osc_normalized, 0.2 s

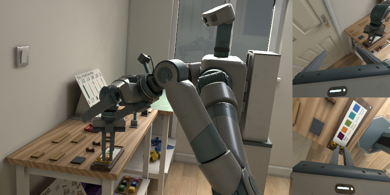R 464 227 825, 0 0 -100, -93 -37 0, 17. L 391 522 1088, 76 -26 -59, -43 -89 -15, 128. Base. Camera 113 1365 1349, 18 -96 -22, -98 -19 7

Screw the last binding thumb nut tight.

[-0.003, 0.003, -0.001, 0.000, 0.001, 0.331, 0.51, 0.000, 0.000, 0.000, 0.000, 0.000, 0.000, -1.00, 0.000, 0.000, 0.000]
